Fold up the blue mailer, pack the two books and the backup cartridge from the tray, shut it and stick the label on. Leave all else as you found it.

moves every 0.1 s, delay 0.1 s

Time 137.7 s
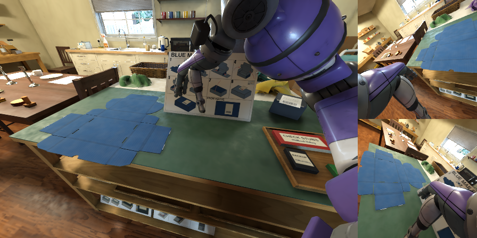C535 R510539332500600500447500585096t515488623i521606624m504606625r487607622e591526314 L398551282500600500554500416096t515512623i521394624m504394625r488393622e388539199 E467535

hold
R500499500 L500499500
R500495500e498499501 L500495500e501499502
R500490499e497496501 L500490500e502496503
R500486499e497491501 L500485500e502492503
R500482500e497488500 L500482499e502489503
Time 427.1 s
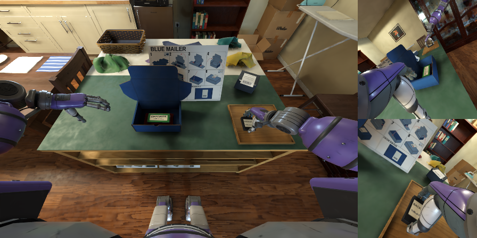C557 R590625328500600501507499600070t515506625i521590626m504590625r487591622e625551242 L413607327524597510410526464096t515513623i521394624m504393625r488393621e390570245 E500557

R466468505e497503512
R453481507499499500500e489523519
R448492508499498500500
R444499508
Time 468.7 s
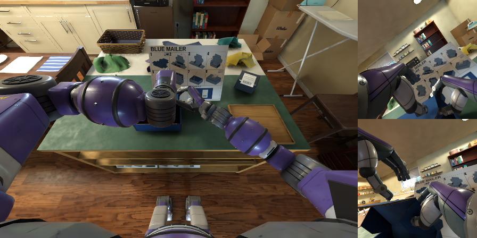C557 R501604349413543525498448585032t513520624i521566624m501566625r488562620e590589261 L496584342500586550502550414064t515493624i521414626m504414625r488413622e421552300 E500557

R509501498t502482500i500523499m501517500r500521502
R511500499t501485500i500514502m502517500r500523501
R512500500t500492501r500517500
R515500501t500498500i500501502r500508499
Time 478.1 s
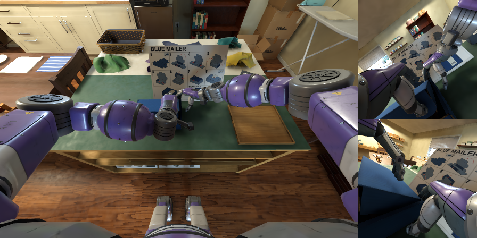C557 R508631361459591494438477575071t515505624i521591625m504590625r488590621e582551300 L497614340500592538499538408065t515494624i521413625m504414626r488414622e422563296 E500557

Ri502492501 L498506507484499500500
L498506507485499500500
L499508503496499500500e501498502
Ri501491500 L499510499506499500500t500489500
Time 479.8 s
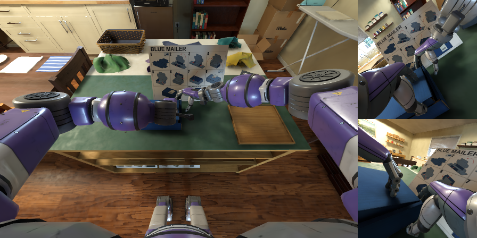C557 R508631360459591494438477575068t515505624i522586626m504590625r488590621e583551300 L496622335500600503501503400063t514489625i521412625m504410625r488414622e423561297 E500557

Ri500499500 L499505496492500500500t501500500i500501500m500506500
Ri500502500 L500502498496500500500t500507500
Ri500503500 Lt500509500m500499501
Ri500504500 Lm500497501
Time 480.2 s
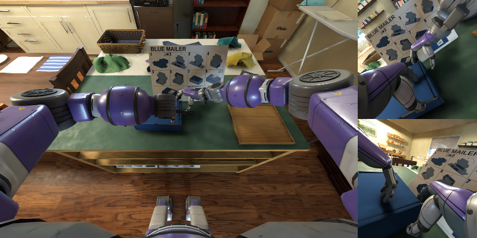C557 R508631360459591494438477575067t515505624i522584626m504590625r488590621e583551300 L496623333500600494501494400057t515487625i521412625m504418625r488414622e423560298 E500557

Rt500504500i499496499m500497500r500497500 L499501499t500497499i500504500m500503500r500503500
Rt500509500i499490499m500492500r500491500 L496488499t500490500i500510500m500509500r500508500
Rt500513500i499488500m500488500r500488500 L490473500t500489500i500513500m500511500r500512500
Rt500512500i500501500m500488500r500488500 L477464501500501500500t500496500i500511500m500505500r500510500
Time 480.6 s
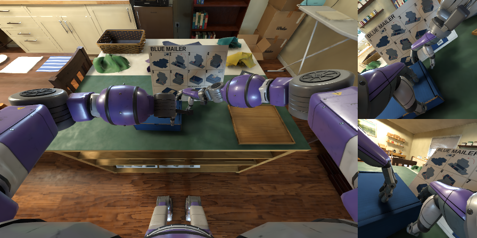C557 R508631360459591494438477575057t515510624i521579625m504585625r488584621e583551300 L495619333500600493501493400049t515485624i521419625m504422625r488419622e420557297 E500557

R501497500t500511500m500488500r500488500 L466465501500503500500t500497500i500505500m500503500r500505500
R505483500t500501500i500497500m500501500r500494500 L465473505500509500500t500501500i500500501m500501500r500503500e464474485
R511467500t500509499i500486499m500500499r500496500 L470482508499515500500t501495499i500502499m500503499
R517458500501502499500t499500500i500498500m500498500 L475488510499518500500t500499500i500502500m500501500
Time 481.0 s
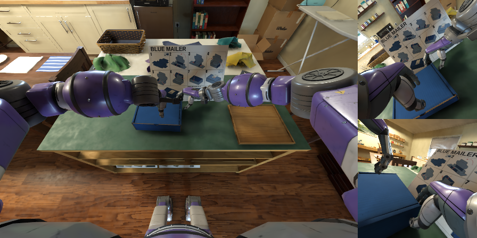C557 R510626360459591494438477575042t515520624i521578625m504576625r488572621e586545300 L482607335500600493492493401040t515482624i521425626m504427625r488427622e406547292 E500557

R522460500502504499500t500503500i500499500m500496500r500498500 L479492510500519500500t500496500i500504500m500501500
R528468501505508498500i500498501m500496501 L480495511500519500500t500491499i500506500m500503500
R534479501507513497500t500501500i500496500m500496500 L480495511500519500500t500498500i500501500m500501500
R536487501508516497500t500501500i500499500m499500500 L481495510500519500500t500502500i500498500m500499500
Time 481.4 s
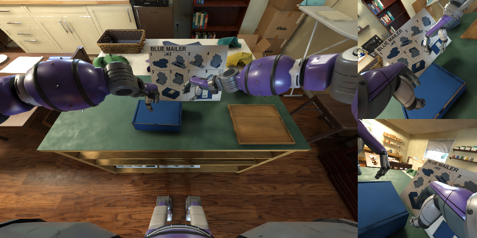C557 R520611361461592503444474579034t515523624i521572626m504572625r488570621e597532296 L473603339498600493465493406030t515475624i521431625m504429625r488427622e398542285 E500557

R537490502509517497500t501514497i500494498m500496499e525492480 L480494510500520500500
R537490502509516497500t500501500i500499500m500499500e522493481 L480494511500520500500
R536490502509516497500t500504499i500496499m500498500 L480494511501520500500
R535493502509516496500t499493502i500502501m500500501 L481495510500519500500
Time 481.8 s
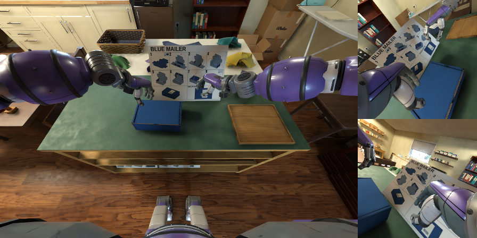C557 R538606362470592526466464587025t515529623i521568625m504569625r488570621e607530287 L464601344495600494437493423036t515479624i521428625m504428625r488427622e393538282 E500557

R535491503509516496500t500496501 L481494511500519500500
R535492503509516497500e516508481 L481494511500519500500
R535492504509517497500 L481495510500520500500
R537493506509517496500 L480495510500520500500
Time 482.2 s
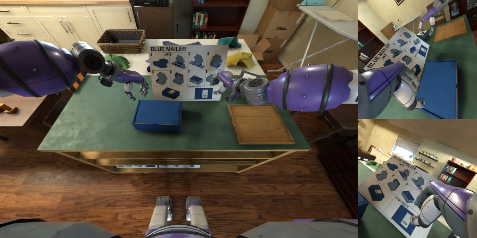C557 R551603364481589542483455588030t515525624i521570625m504569626r488570621e613532279 L457598348494600496420493440036t515479624i521428625m504428625r488427622e393537281 E500557

R536493510509516496500 L481494510500519500500
R535495512509516497500 L481495510500519500500
R536496515509516497500e499505500 L481495510500519500500
R537496519509516496500e496505505 L481495510501519500500
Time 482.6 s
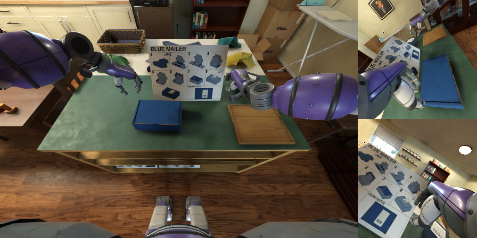C557 R567600368497583556501444583030t515525624i521570626m504569626r488570621e615535277 L448596352494600497407493465036t515479624i521428625m504428625r488427622e395538284 E500557

R537497522509517496500e493507508 L482495510501518501500
R537499522509517497500e491509510 L489498506500512501500
R538497524510517497500e489509512
R537498524509516496500e488510514
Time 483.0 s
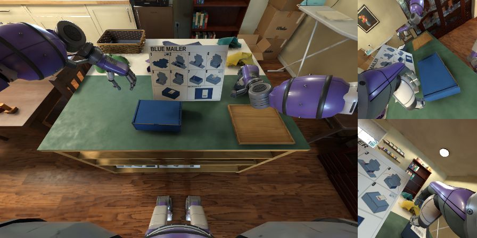C557 R584598378516574565517433572030t515525624i521570626m504569626r488570621e612538281 L442594356494600499401494485036t515479624i521428625m504428625r488427622e398538287 E500557

R538497524509517496500e485511515
R537497524509517497500e483512516
R535497523509516497500e480513516
R522500514505510498500
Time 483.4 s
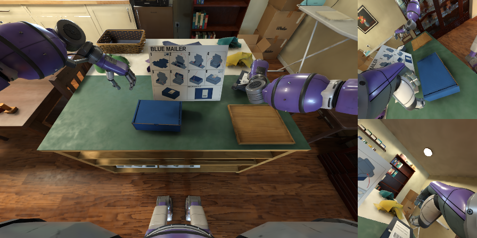C557 R601596388535564568529423557030t515525624i521570626m504569626r488570621e605543287 L443594356493600499401493485036t515479624i521428625m504428625r488427622e398538287 E500557

hold
hold
R499501500500500499500
hold
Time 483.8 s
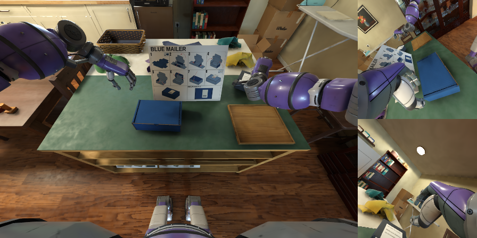C557 R605596390540562568532421553030t515525624i521570626m504569626r488570621e603544288 L443594356493600499401493485036t515479624i521428625m504428625r488427622e398538287 E500557

hold
R500501500 L500501500
R499511499499500500500e507523492 L500509499499500500500e500517501
R499523499498500501500e512549484 L500521499498500500500e499539502
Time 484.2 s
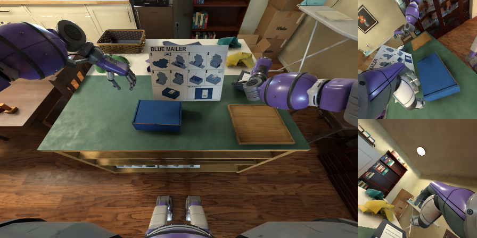C557 R605596391540561568531421553030t515525624i521570626m504569626r488570621e604547287 L442594356493600499401493485036t515479624i521428625m504428625r488427622e398541287 E500557

R501531498498500500500e512563481 L500530499e498552502
R502525500e507562482 L500526500500500500500e499551501
R502521500e503557484 L499523500e499546501
R501517501502500500500e501552486 L500519500e500542502
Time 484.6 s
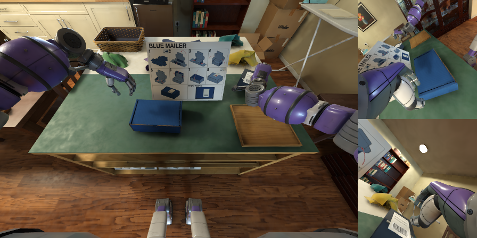C557 R605601383540564566532423555030t515525624i521570626m504569626r488570621e607564273 L442598348493600497401493485036t515479624i521428625m504428625r488427622e398553281 E500557

R500512501e498551487 L500514501501500500500e500538502
R500509501502500500500e494552486 L500510501e501537503
R501500501503500499500e489544487 L500503501501500500500e503527503
Re490525492 L500498501e503513501
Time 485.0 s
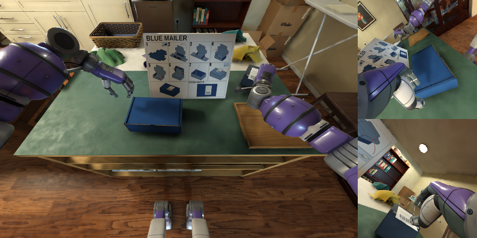C557 R605595378540563567532422554030t515525624i521570626m504569626r488570621e605574262 L442592343493600498401493485036t515479624i521428625m504428625r488427622e398557276 E500557

hold
R500502500
hold
R500502500
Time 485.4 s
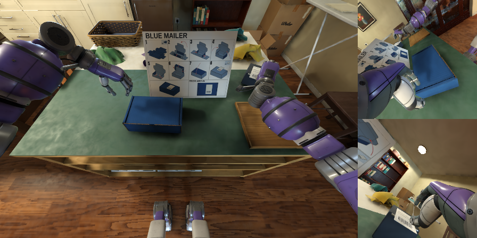C557 R605593378541561568531421553030t515525624i521570626m504569626r488570621e603575261 L442591344493600499401493485036t515479624i521428625m504428625r488427622e399557276 E500557

R501512501
R502526503500499501500
R504531505
R505526508
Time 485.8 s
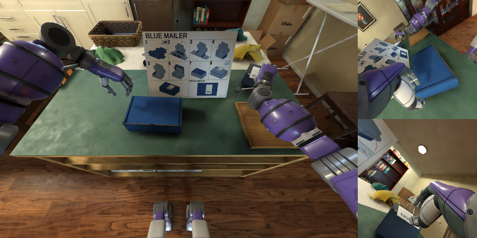C557 R606600379540562568531421553030t515525624i521570626m504569626r488570621e600578262 L442591344493600499401493485036t515479624i521428625m504428625r488427622e399557276 E500557

R506514512
R508506515 L500500500
R507501511
hold
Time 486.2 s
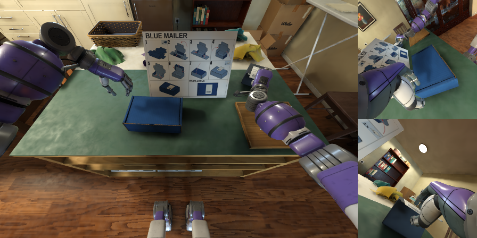C557 R609605384540562568531421553030t515525624i521570626m504569626r488570621e597578266 L442591344493600499401493485036t515479624i521428625m504428625r488427622e399557276 E500557

hold
R500500500
Rt500502500i500498500m500498500r500499500
Rt500506500i500495500m500494500r500496500
Ri500494500
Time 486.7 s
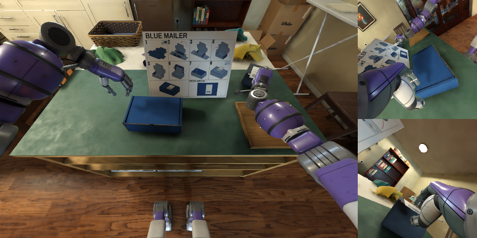C557 R609605385540562568531421553028t515525624i521569626m504568626r488569621e597578266 L442591344493600499401493485036t515479624i521428625m504428625r488427622e399557276 E500557

Rt500505500i500494500m500494500r500496500
Rt500504500i500494500m500494500r500496500
Rt500504500i500494500m500494500r500496500
Rt500504500i500494500m500494500r500496500
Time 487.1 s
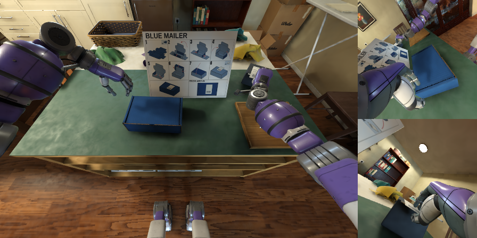C557 R609605385540562568531421553014t515532625i521561626m504560626r488564621e597578266 L442591344493600499401493485036t515479624i521428625m504428625r488427622e399557276 E500557

Rt500505500i500494500m500494500r500496500
Rt500505500i500494500m500499500r500496500
Rt500505500r500496500
Rt500502499i500497499m500496498r500495500
